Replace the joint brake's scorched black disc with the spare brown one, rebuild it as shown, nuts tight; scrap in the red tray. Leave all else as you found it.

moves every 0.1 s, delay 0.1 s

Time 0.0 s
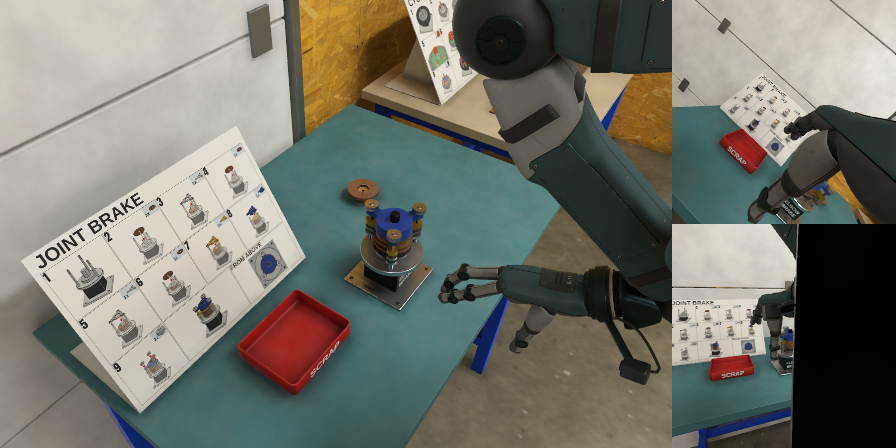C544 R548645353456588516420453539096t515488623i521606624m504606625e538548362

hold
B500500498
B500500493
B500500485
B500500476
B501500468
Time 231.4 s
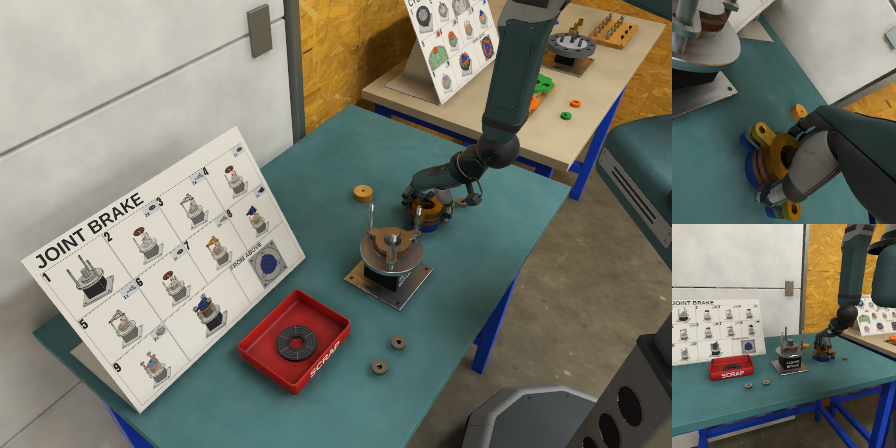C544 R548692460503600508412499547047t515504624i515589625m506543574e580552441

Rt500501500i500495500
Rt500506500i500494500
Rt501517500i501484500m500500498
Rt501527498i502475498m500500497
Rt501529497i502473497m500500497
Rt501529497i502472497m500500497
Rm500500497
Rm500500497
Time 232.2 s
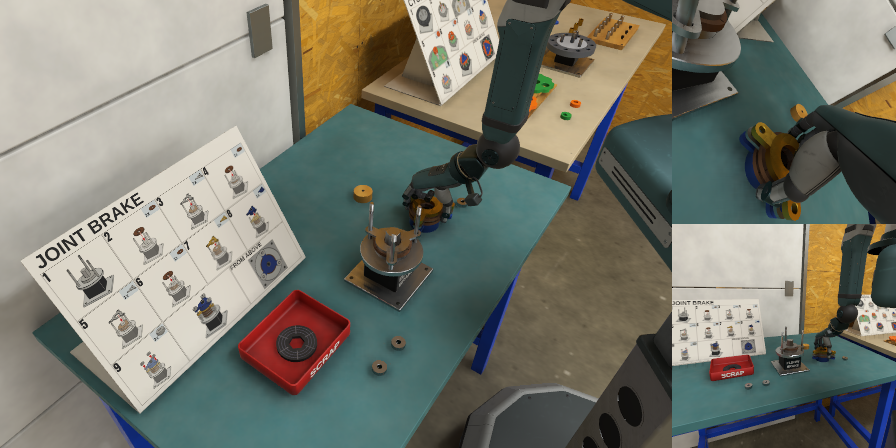C544 R548692460503600508412499547044t516506624i515587625m506543569e580552441

Rt501529496m500500497
hold
R500496500m500500497
R500488500
R499476499
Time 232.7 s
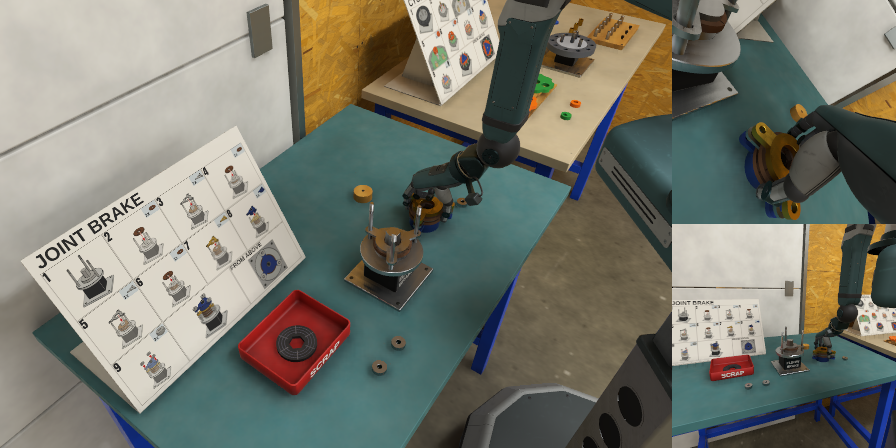C544 R548690460503600508412499547043t516507624i515587626m506543565e581550440

R499465498m500501498
R498454495500499500500
R495447491500498500500
R493443488500497500500
R493443486500496500500
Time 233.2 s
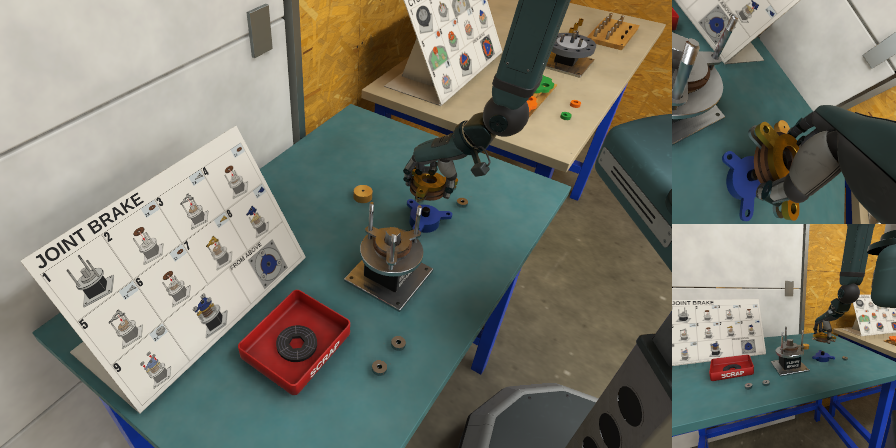C544 R546668457502600508411498545044t516507624i515587626m506544563e588529433

R491447482500495500500
R487456476500493500500
R481470467500491500500
R476484458500489499500
R473494453499487499500
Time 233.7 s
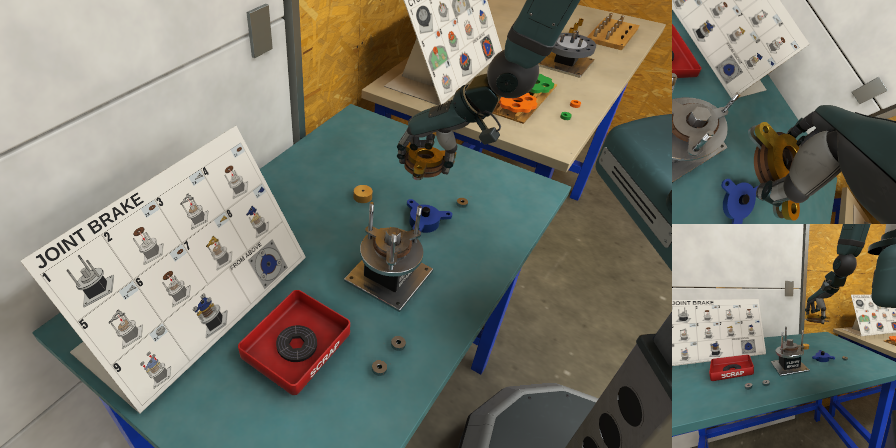C544 R538649443501600509405498532044t515507624i515587626m506544563e595514419

R473498452500487500500
R476499456500489501500
R481500463499491501500
R486503472499494500500
R490507480500495500500
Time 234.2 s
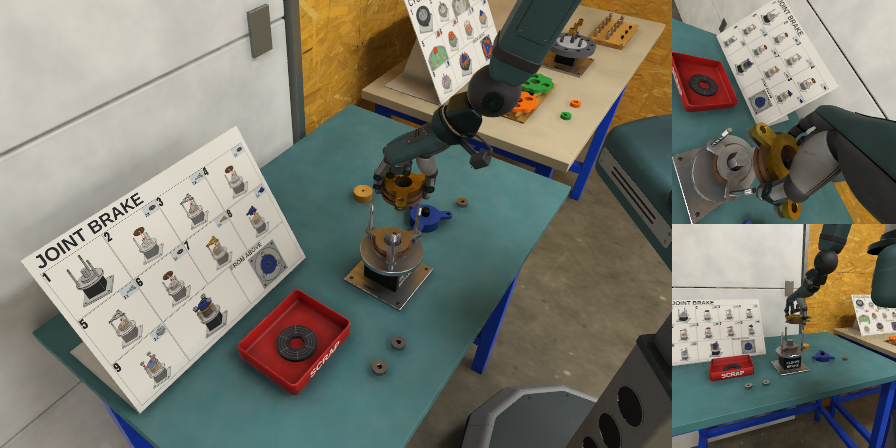C544 R528649424500600509401499515044t515507624i516587626m506544563e591515411

R494510488
R498512494
R500510498
R500508499
R500504500
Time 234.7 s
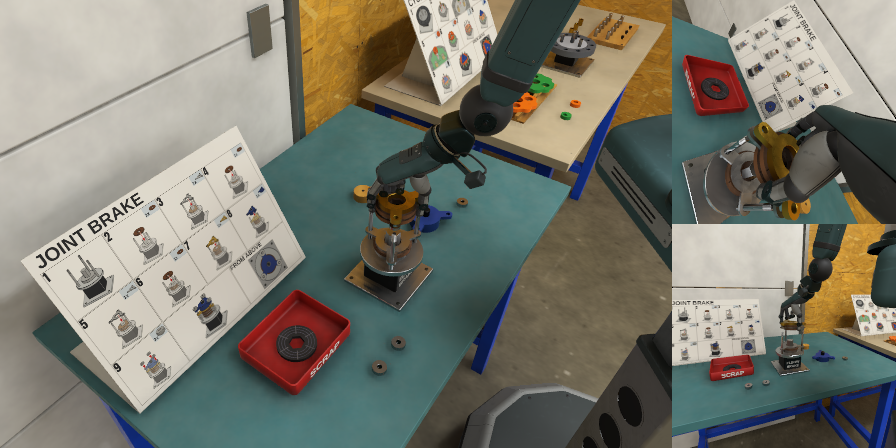C544 R526656420500600509401499512044t515507624i516587626m506544563e585520409

R500501500500500500500
hold
hold
hold
R501498500
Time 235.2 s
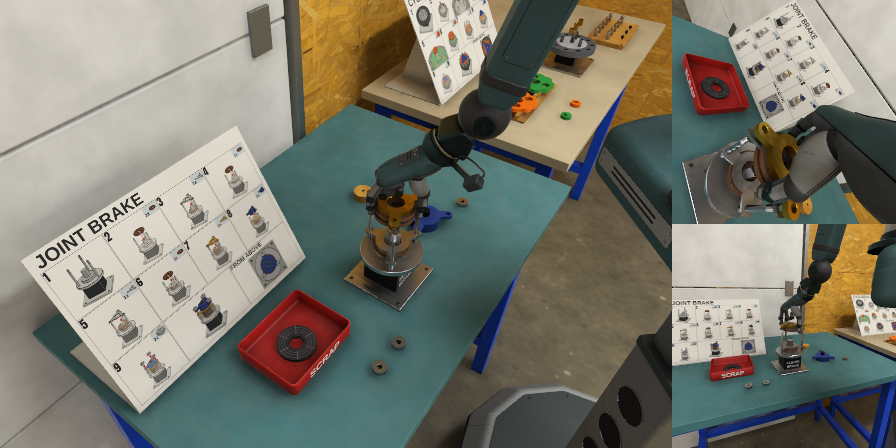C544 R526656420500600509401499512044t515507624i516587626m506544563e584521409

hold
R502498500
hold
hold
hold
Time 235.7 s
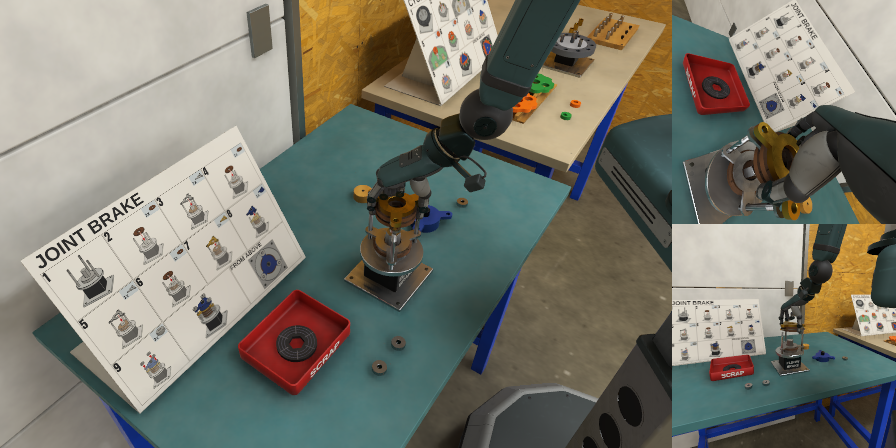C544 R526656420500600509401499512044t515507624i516587626m506544563e585521409

R500498499501499500500
R501498499502497500500
R501499499
hold
R500500500
R500501500
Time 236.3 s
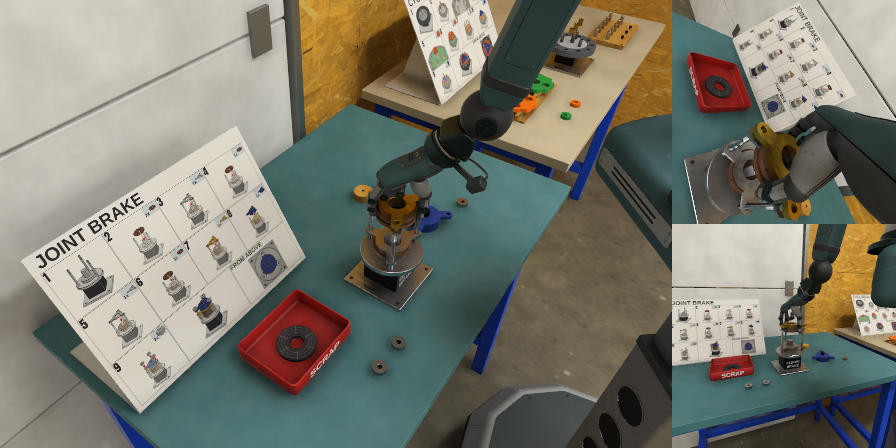C544 R526656420500599511400499509044t515507624i516587626m506544563e584521409

R500501500
R501501500
R501502500
R501502500
hold
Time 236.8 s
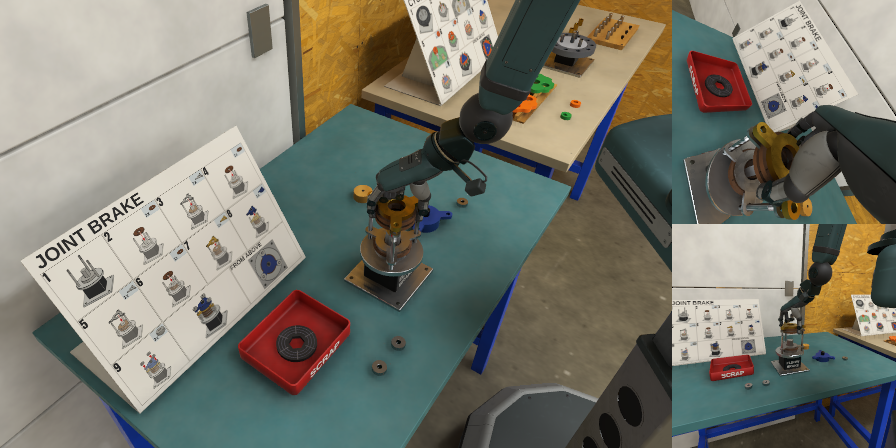C544 R526658420500599511400499509044t515507624i515587626m506544563e583523409

hold
R501499500
hold
hold
R501500499
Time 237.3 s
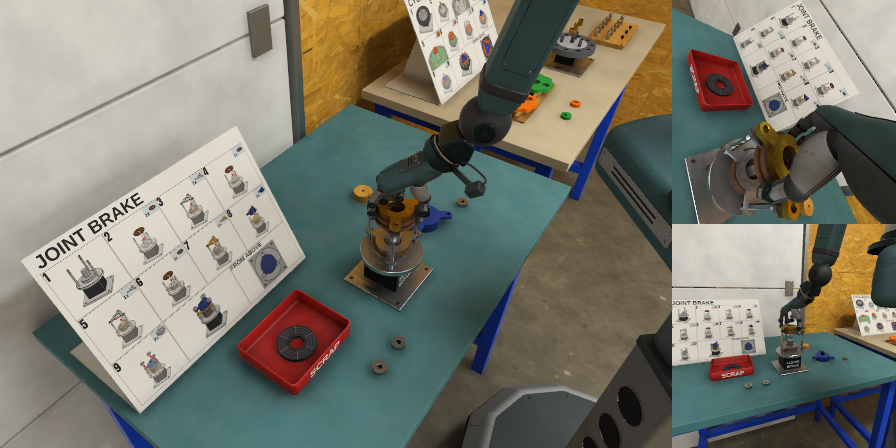C544 R526659420500599511400499509044t515507624i515587626m506544563e583523409

R501502498
R500503499
R500503500
R501502500
R501502500
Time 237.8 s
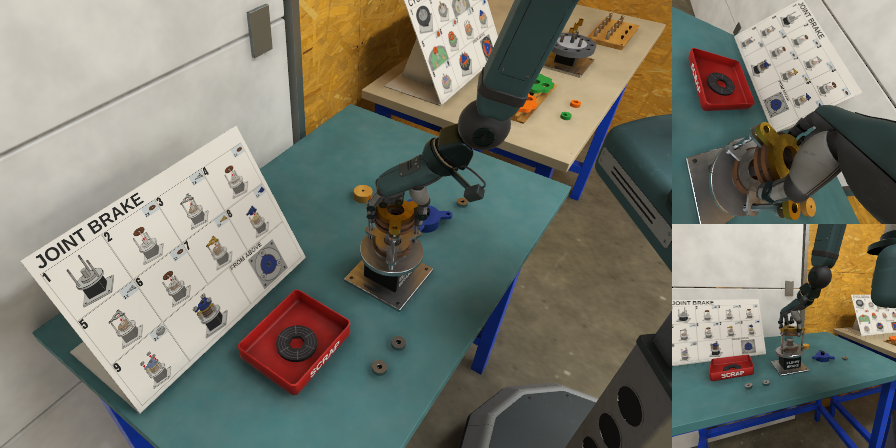C544 R526661420500599510400499509044t515507624i515587626m506544563e582525409

hold
hold
hold
R500502500
R501507500
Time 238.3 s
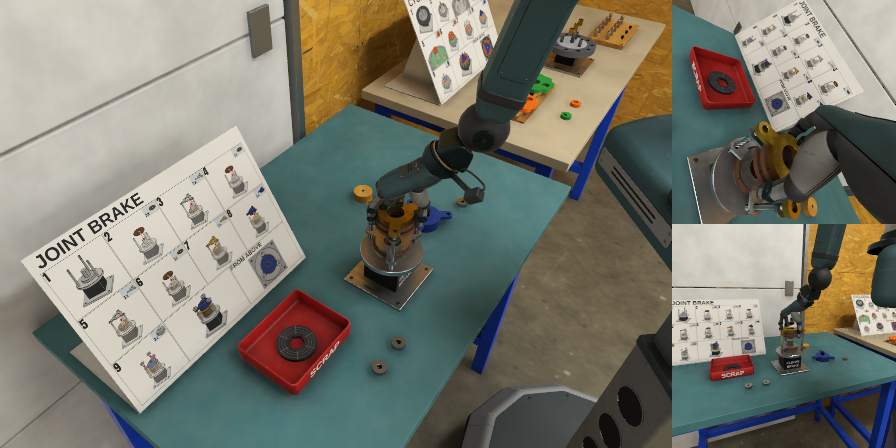C544 R526662420500599510400499509044t515507624i516587626m506544563e581526410

R501509500
R501508500
hold
hold
hold
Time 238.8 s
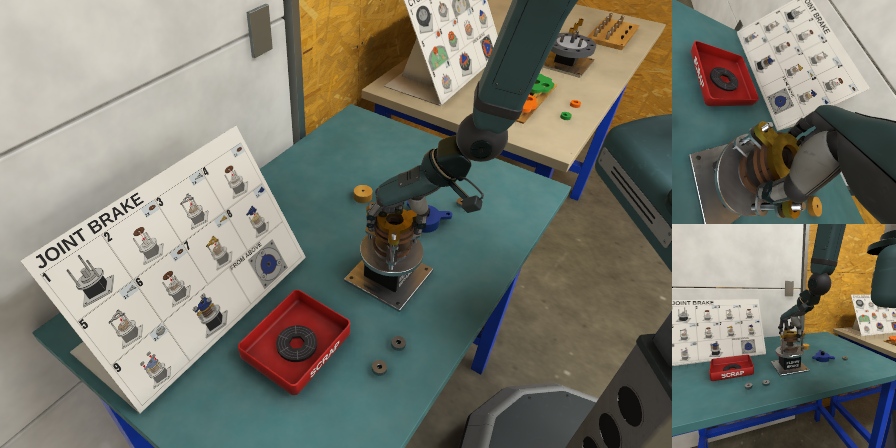C544 R526666420500599510400499509044t515507624i516588626m506544563e579528410

R500499500
R500501500
R501503500
R501504500
R501504500
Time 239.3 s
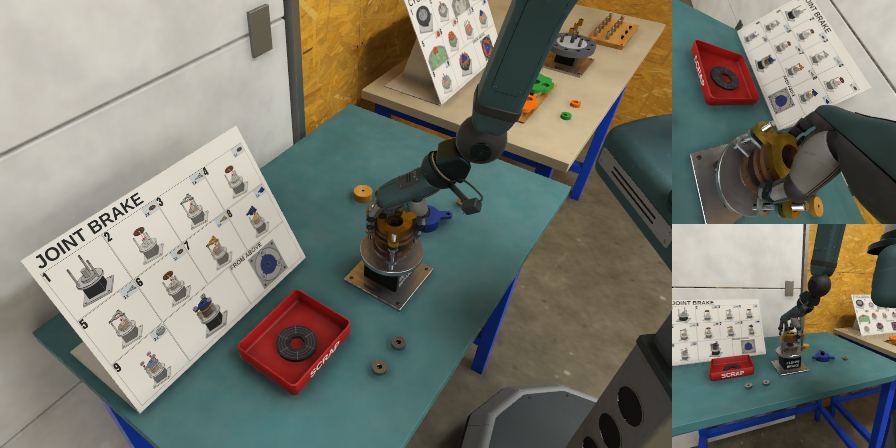C544 R526667420499599511400498509044t515507624i515588626m506544563e578530410

R501504500t503527497m500501500
R501505499
R501505499
R501504499
R501503499
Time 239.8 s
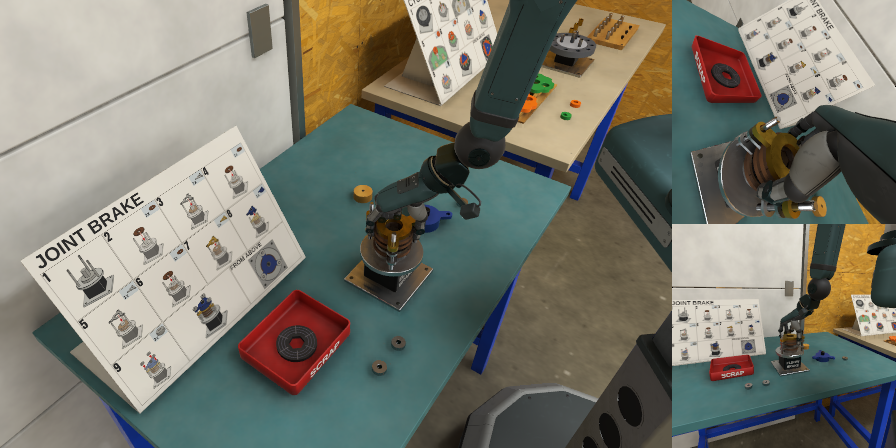C544 R526670420500599510400499509044t515507624i515588626m506545563e577532411

R501503499
R501503499
R501503499
hold
hold
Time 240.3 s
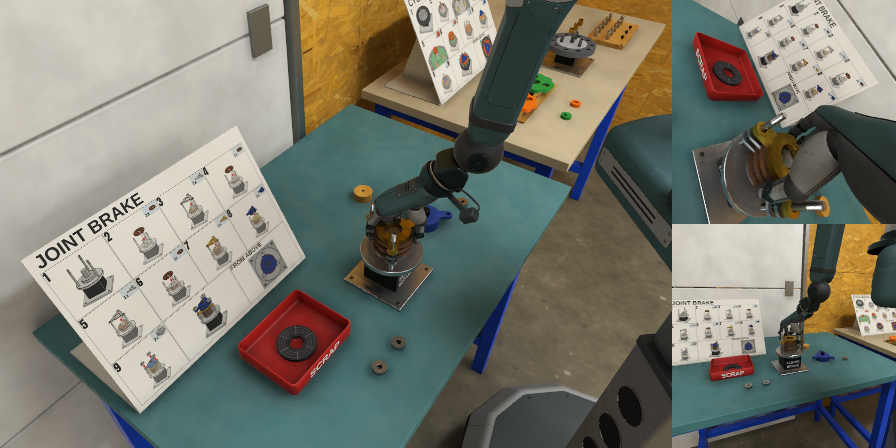C544 R526672420499599510400498509044t515507624i515588626m506545563e575534411

hold
R501500499t501514499i501485499
Rt500499500i500499500
Rt500498500i500502500
Rt500496500i500504500
Rt500492500i500507500m500499503
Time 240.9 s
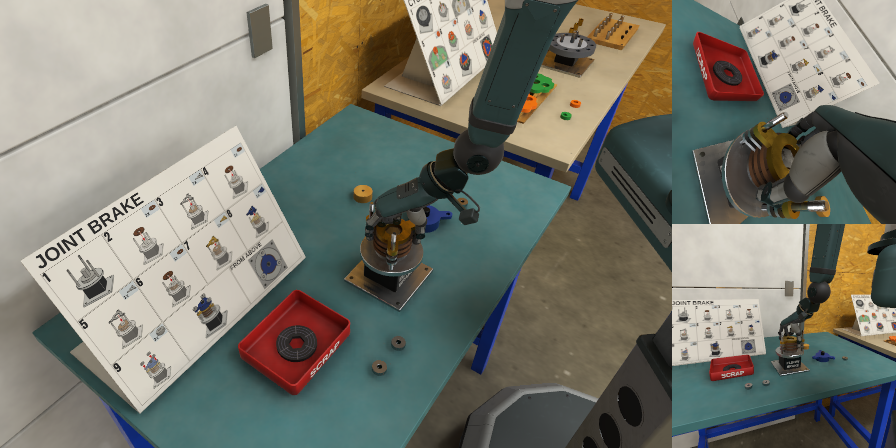C544 R526672420499599510400498509049t515504624i515591625m506545563e575534411

Rt500493500i500506500m500499507
Rt500496500i500502500m500498507
Rm500500506
Rt500501500m500500505
hold
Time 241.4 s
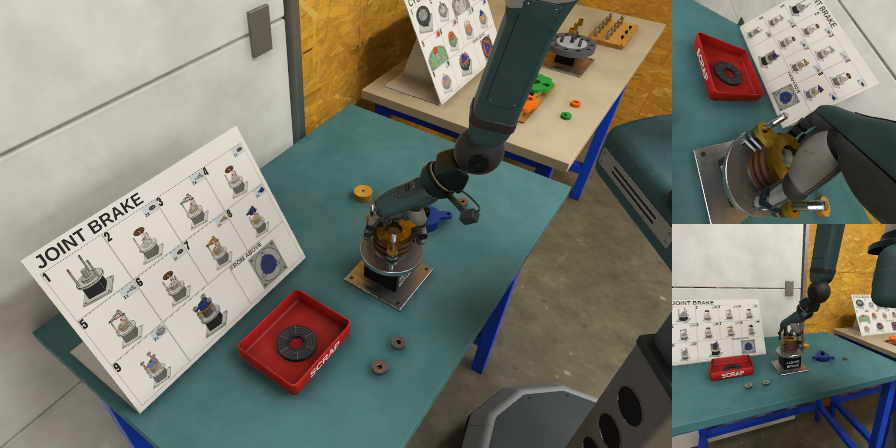C544 R526672420500599510400499509056t515498624i515595626m506544572e575534411

hold
R500493500
R500485500
R501474500
R500466500
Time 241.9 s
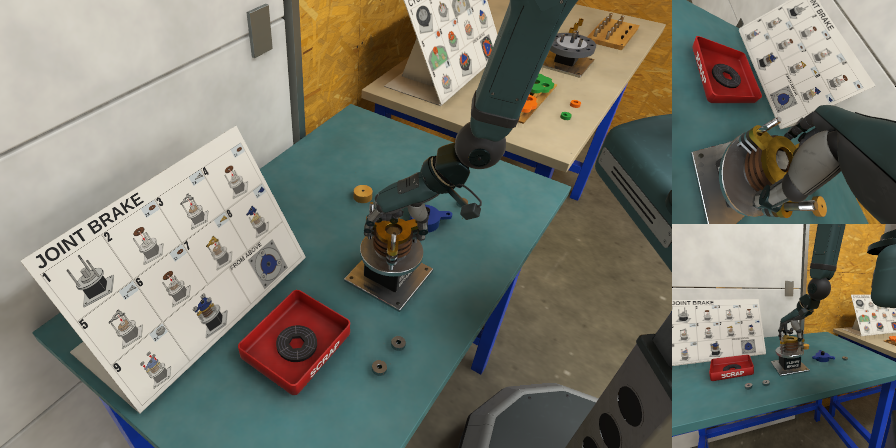C544 R526666420499599510400498509056t515499624i515595626m506544574e578529410

R500463500
R501465501
R503473505500501500500
R505482510500502500500
R509491516500504499500
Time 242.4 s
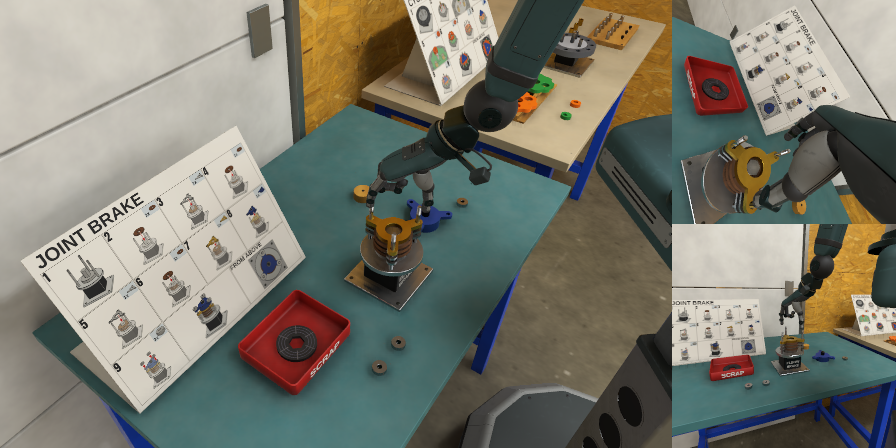C544 R527651422499599511401498511056t515499624i515595626m506544574e588517409

R512495523500506500500
R516499531499509500500
R520500538499511500500
R523500544500512500500
R525501546500512500500
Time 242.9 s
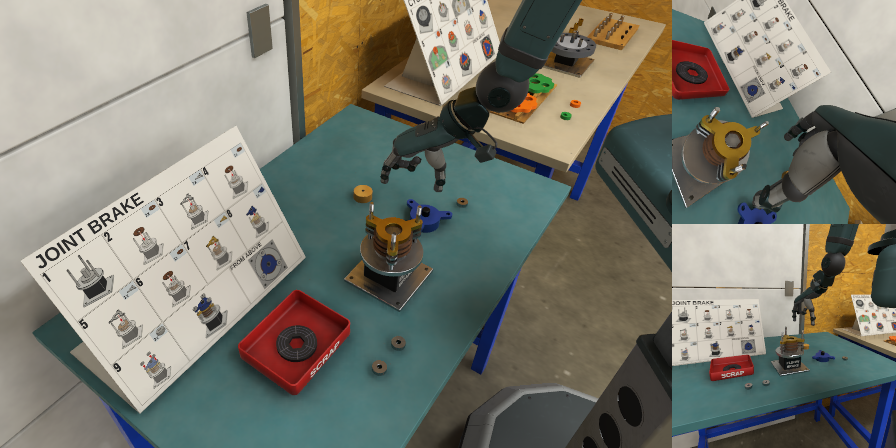C544 R536650438501600510404498527056t515499624i515595626m506544574e593515417

R525508544500512500500
R522517540500511500500
R517531531500508500500
R513542523500506500500
R510548518500505500500
